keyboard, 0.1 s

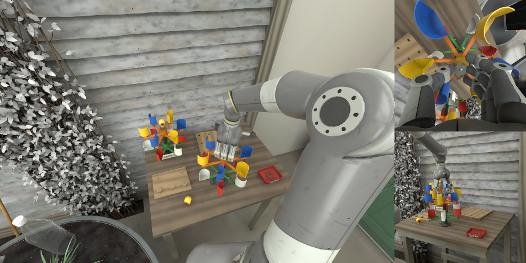R 135 592 503, 0 100 0, -36 0 -93, 24, tips 0 -23 176, 30 20 177, 0 24 178, -30 19 177. Base. Camera 841, 0 68 74, 100 0 0

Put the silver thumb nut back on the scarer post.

> f1 w1 x15 thumb 0 1 -1 middle 0 -1 -1
